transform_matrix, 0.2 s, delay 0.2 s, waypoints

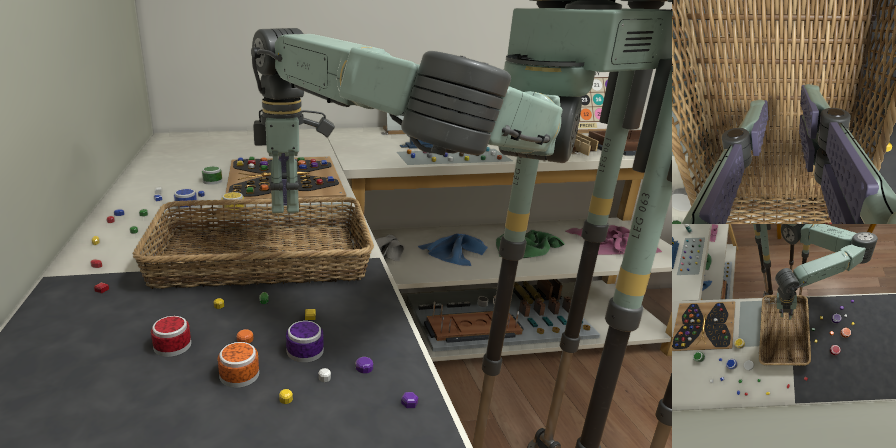R 607 -177 114, 0 -1 -100, 32 95 -1, 27. Base. Camera 868 635 437, -37 -84 -40, -92 40 0
matrix: -0.948 0.319 -0.001 0.607 0.319 0.948 -0.006 -0.177 -0.001 -0.006 -1.000 0.114; gripper: 0.027
base: 0.000 0.000 0.000

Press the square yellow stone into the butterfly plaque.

matrix: -0.960 0.279 0.004 0.625 0.279 0.960 0.004 -0.070 -0.003 0.005 -1.000 0.114
